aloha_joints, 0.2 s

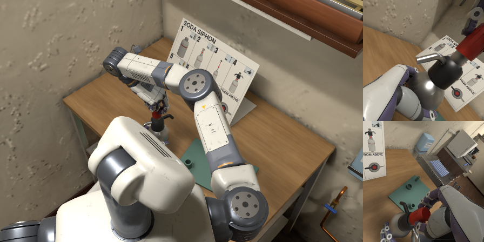R joints 96 0 -113 49 99 -114 165, 604 -97 262, 0 -3 -100, -49 -87 2, 25, tips 15 26 124, 24 66 125, 6 66 125, -10 43 56, -22 41 51. L joints 22 7 -45 75 -4 -9 105, 606 -106 105, 25 -93 -26, -97 -26 -1, 70, tips 15 -5 125, 21 -90 125, 4 -90 125, -13 -92 122, -27 -92 108. Torso joints 809. Base. Camera -269 -41 1240, 63 -10 -77, -17 -99 -1
[0.380, 0.128, -0.791, 1.316, -0.073, -0.158, 1.838, 0.73, 0.015, -0.005, 0.125, 0.021, -0.090, 0.125, 0.004, -0.090, 0.125, -0.013, -0.092, 0.122, -0.027, -0.092, 0.108, 1.680, -0.006, -1.971, 0.853, 1.735, -1.990, 2.871, 0.26, 0.015, 0.026, 0.124, 0.024, 0.066, 0.125, 0.006, 0.066, 0.125, -0.010, 0.043, 0.056, -0.022, 0.041, 0.051, 0.809, 0.000, 0.000, 0.000]

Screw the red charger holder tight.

[0.381, 0.129, -0.792, 1.317, -0.070, -0.161, 1.840, 0.58, 0.015, -0.030, 0.124, 0.020, -0.078, 0.126, 0.004, -0.086, 0.125, -0.012, -0.088, 0.122, -0.027, -0.091, 0.108, 1.680, -0.004, -1.970, 0.856, 1.733, -1.989, 2.868, 0.12, 0.016, 0.029, 0.124, 0.024, 0.065, 0.125, 0.006, 0.065, 0.125, -0.010, 0.042, 0.057, -0.021, 0.041, 0.052, 0.809, 0.000, 0.000, 0.000]
